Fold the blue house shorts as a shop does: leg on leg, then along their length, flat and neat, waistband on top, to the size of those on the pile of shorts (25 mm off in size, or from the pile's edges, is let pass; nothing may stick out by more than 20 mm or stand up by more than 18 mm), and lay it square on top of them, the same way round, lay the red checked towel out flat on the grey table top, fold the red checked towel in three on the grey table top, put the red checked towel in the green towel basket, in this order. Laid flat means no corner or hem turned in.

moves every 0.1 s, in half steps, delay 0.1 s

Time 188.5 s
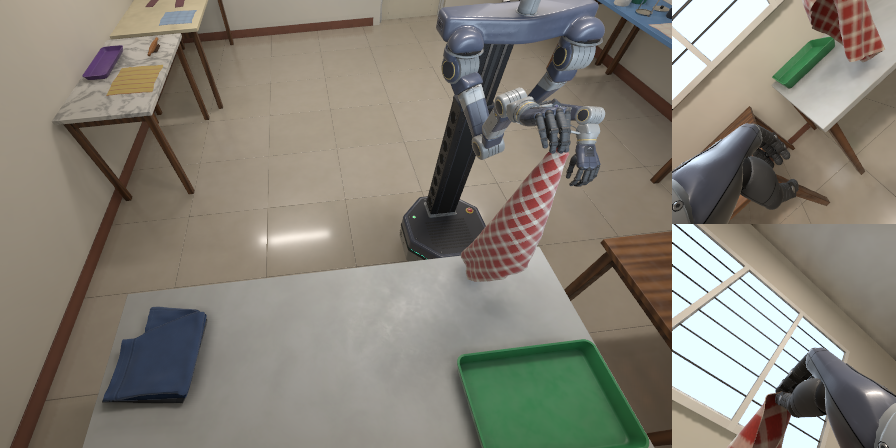C553 R625635404510537408504407463000t512542625i517551625m503552625r488547622l473549609e628707496 L715742480499600491506509599030t515475624i521431625m504431625r487431622l473429610e701729577

R499458504e500460500 L499460502e501460498
R499460504e500460500 L499462502e500460500
R499460504e500460500 L499460504e501460498
R499460504e500460500 L499458504e501460498
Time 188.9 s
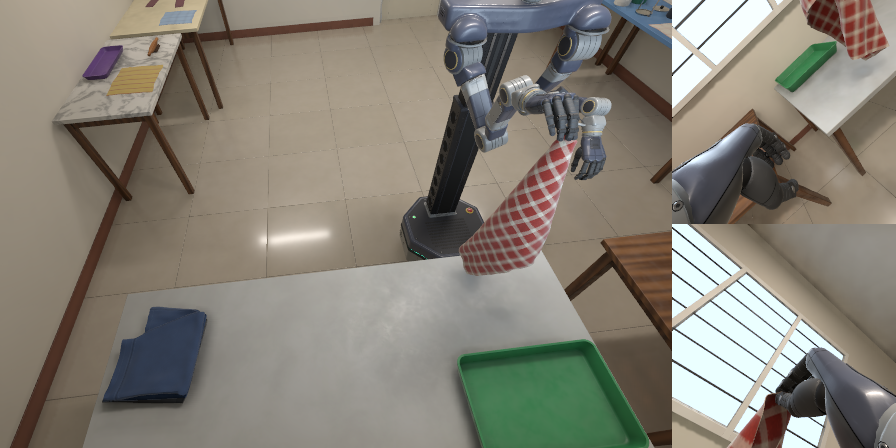C553 R625626404510537408504407463000t512542625i517551625m503552625r488547622l473549609e628698496 L715733480499600491506509599030t515475624i521431625m504431625r487431622l473429610e701720577

R499462504e499462502 L499464502e500460500
R499472502e496470507 L499474502e498458506
Le498476506
hold
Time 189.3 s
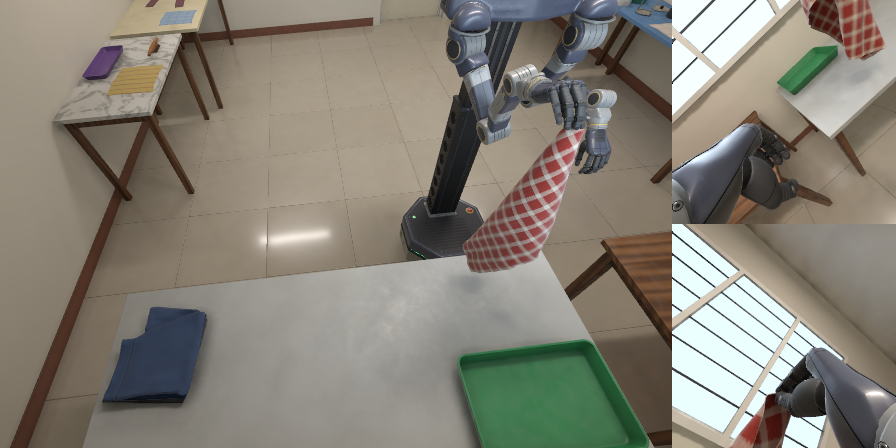C553 R625620404510537408504407463000t512542625i517551625m503552625r488547622l473549609e627692497 L715727480499600491506509599030t515475624i521431625m504431625r487431622l473429610e700711578

hold
hold
hold
hold
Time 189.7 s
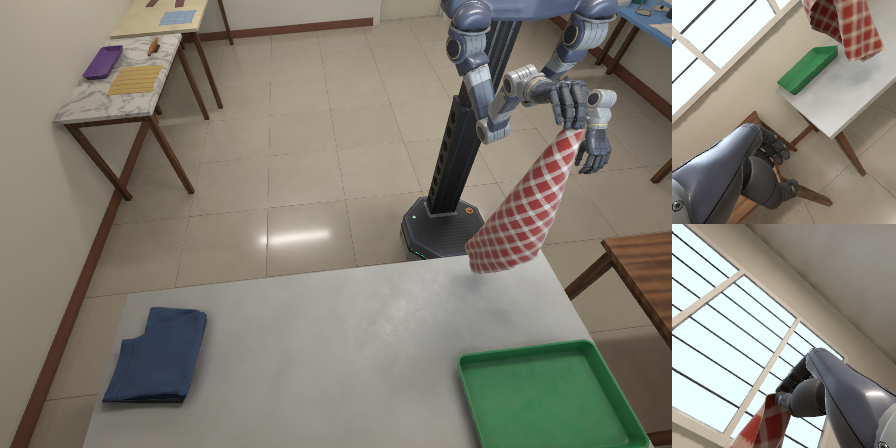C553 R625620403510537408504407463000t512542625i517551625m503552625r488547622l473549609e627692497 L715727480499600491506509599030t515475624i521431625m504431625r487431622l473429610e700712578

hold
B502496500
B504490500
B506484500
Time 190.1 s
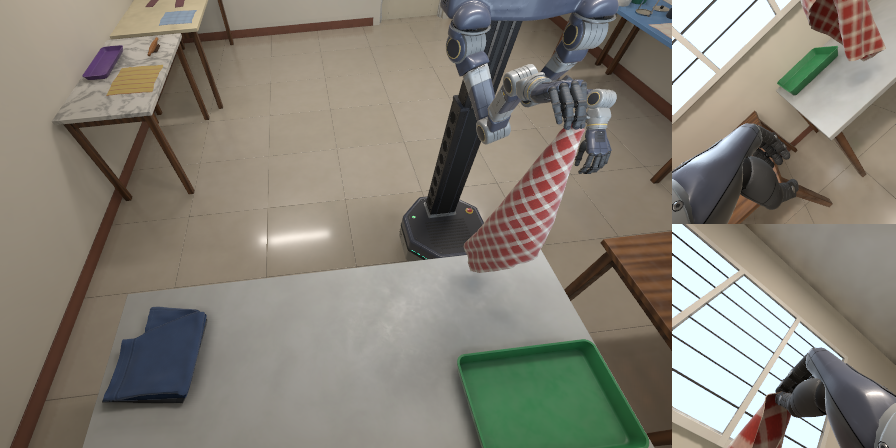C553 R624620403510537408504407463000t512542625i517551625m503552625r488547622l473549609e626692496 L714727480499600491506509599030t515476624i521431625m504431625r487431622l473429610e699712577

B508478500
B510473500
B512468500
B514463499
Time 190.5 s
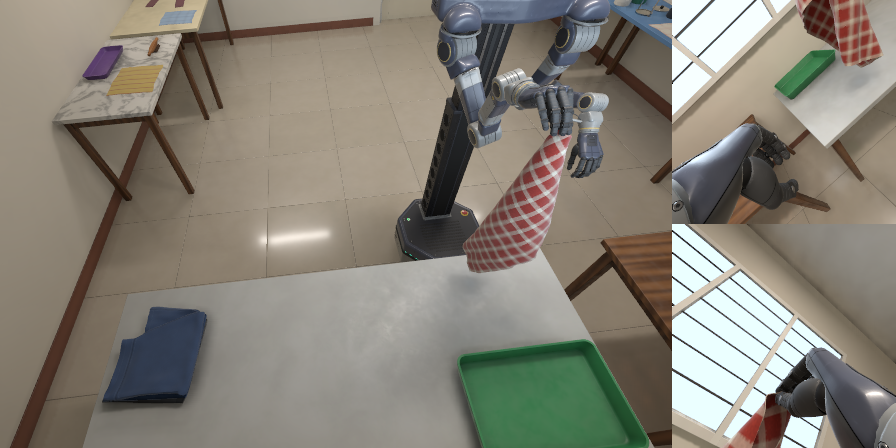C553 R612620397510537408504407463000t512542625i517551625m503552625r488547622l473549609e614692490 L702727474499600491506509599030t515475624i521431625m504431625r487431622l473429610e688712571

B516458499
B518454500
L496498501 B519450500
B521446500
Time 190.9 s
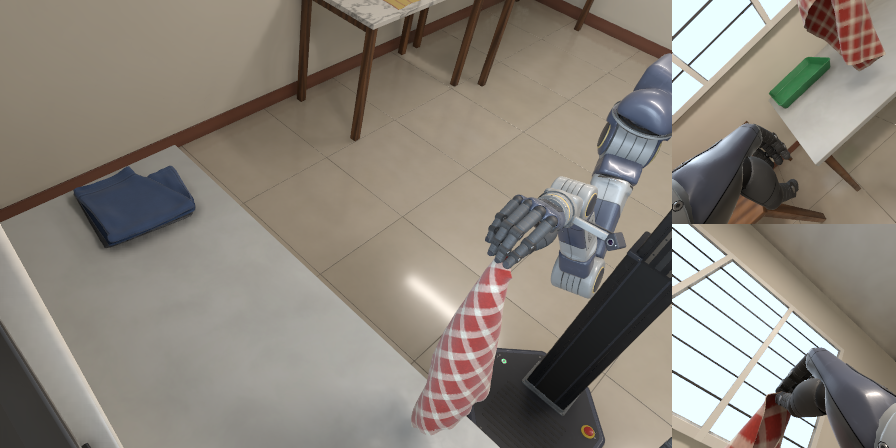C548 R571647375433537436473407474000t512542625i517551625m503552625r488547622l473549609e646719430 L686754350492600495582509556030t515476624i521431625m504431625r487431622l473429610e755739421

B522442500
R499498506 B523440500
B523438499
B524436499
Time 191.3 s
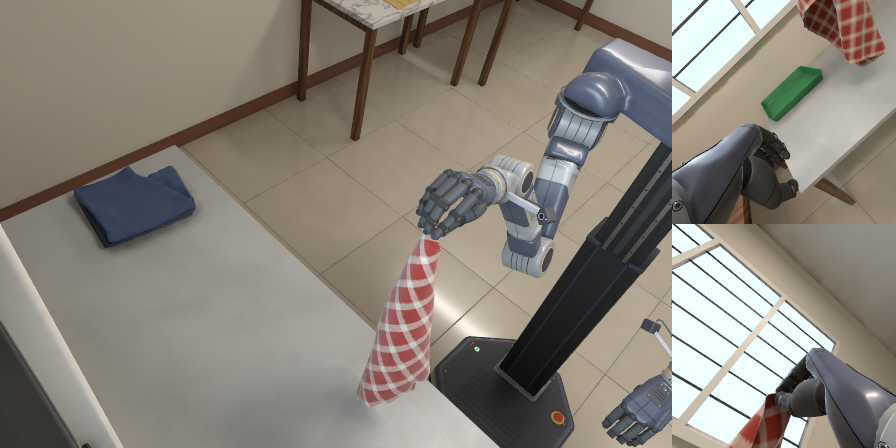C548 R544647387433537436473407474000t512542625i517551625m503552625r488547622l473549609e620719442 L660754363492600495582509556030t515475624i521431625m504431625r487431622l473429610e729739433

B525434500
B526433500
B525433499
B525434499
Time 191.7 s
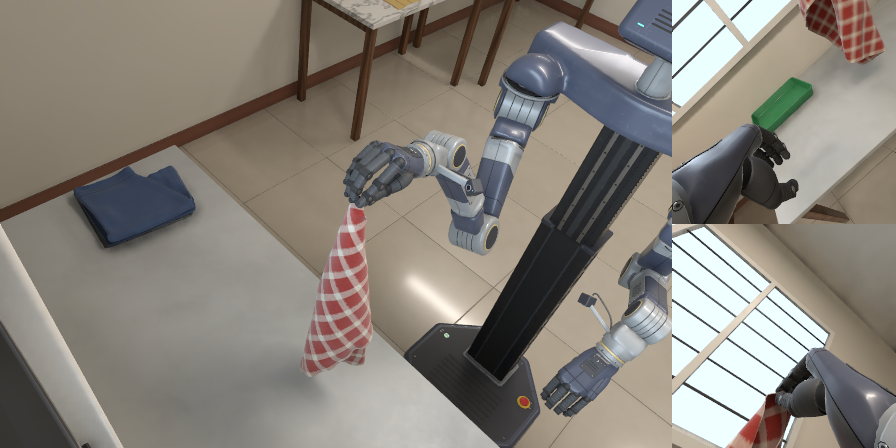C548 R515647401433537436473407474000t512542625i517551625m503552625r488547622l473549609e591719456 L631754376492600495582509556030t515475624i521431625m504431625r487431622l473429610e700739447

B525434500
B525435500
B524437500
B523440499
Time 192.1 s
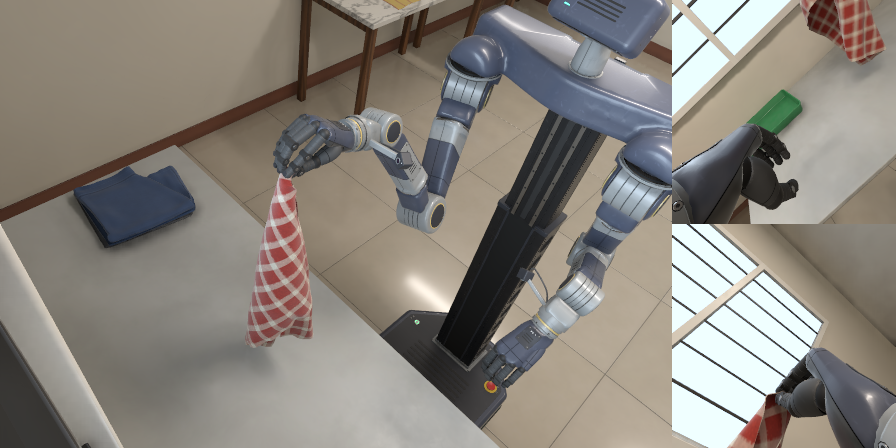C548 R487647415433537436473407475000t512542625i517551625m503552625r488547622l473549609e563719469 L602754390492600495583509556030t515475624i521431625m504431625r487431622l473429610e672739460

B522442499
B521445500
B520448500
B518452500
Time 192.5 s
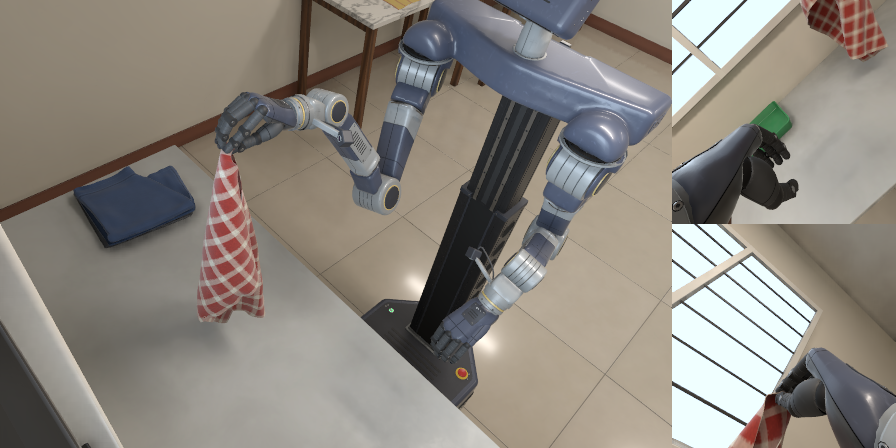C548 R463647427433537436473407475000t512542625i517551625m503552625r488547622l473549609e539719481 L578754401493600495583509556030t515475624i521431625m504431625r487431622l473429610e648739471

B516457500
B515462500
B513466499
B511471500
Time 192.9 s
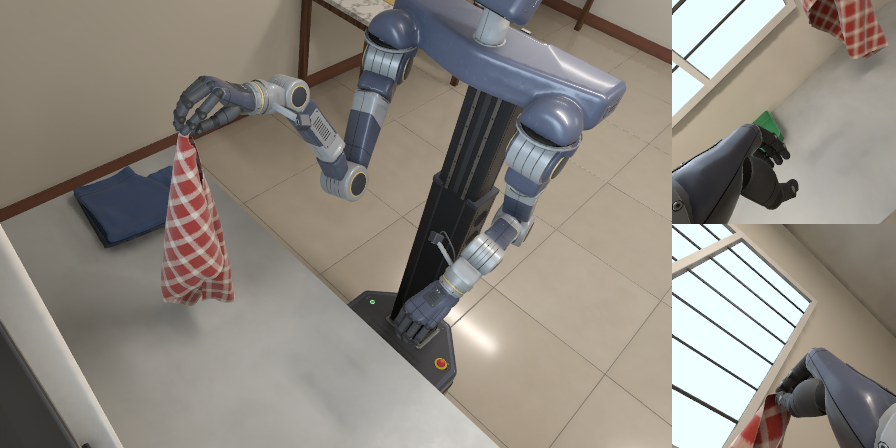C548 R445647435433537436473407475000t512542625i517551625m503552625r488547622l473549609e522719489 L561754410493600495583509556030t515475624i521431625m504431625r487431622l473429610e631739480

B509477500
B507482500
B504488500
B502494500
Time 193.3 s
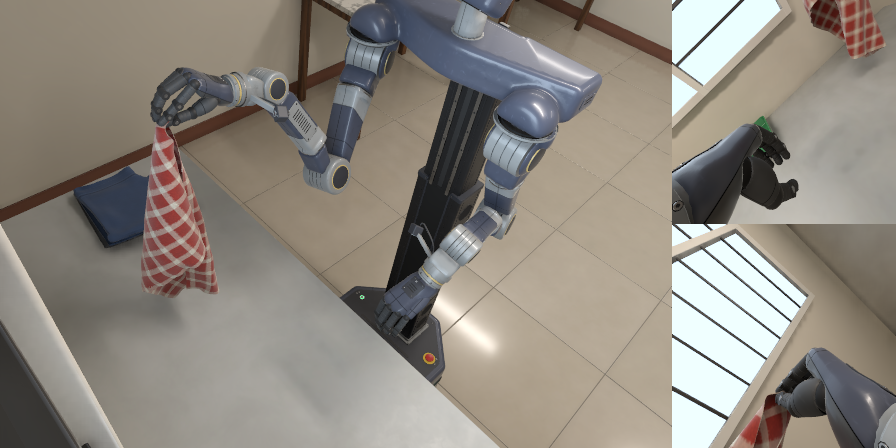C548 R437647439433537436473407475000t512542625i517551625m503552625r488547622l473549609e514719493 L553754414493600495583509556030t515475624i521431625m504431625r487431622l473429610e623739483

hold
hold
hold
hold
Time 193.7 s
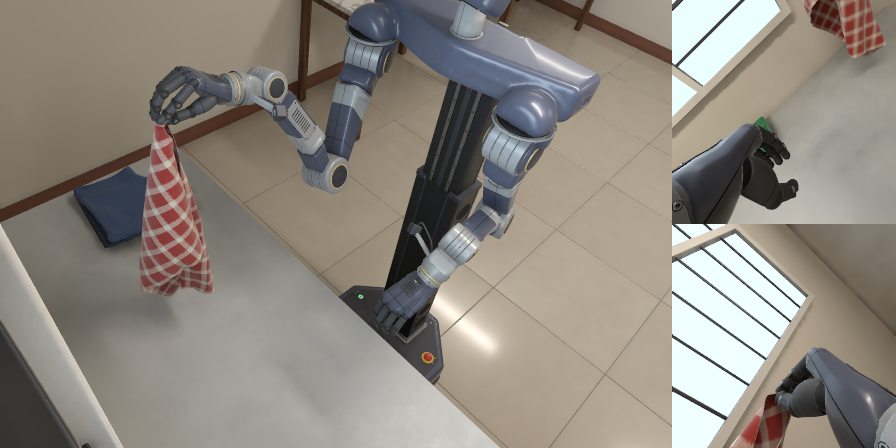C548 R438647438432537436473407475000t512542625i517551625m503552625r488547622l473549609e514719493 L553754413492600495583509556030t515475624i521431625m504431625r487431622l473429610e622739484

hold
hold
hold
hold
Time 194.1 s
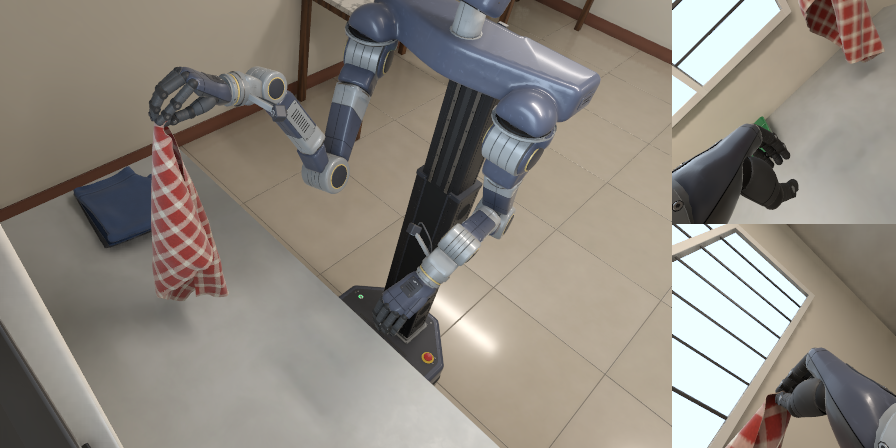C548 R437647439432537436473407475000t512542625i517551625m503552625r488547622l473549609e514719493 L553754413492600495583509556030t515475624i521431625m504431625r487431622l473429610e622739483

hold
hold
hold
hold
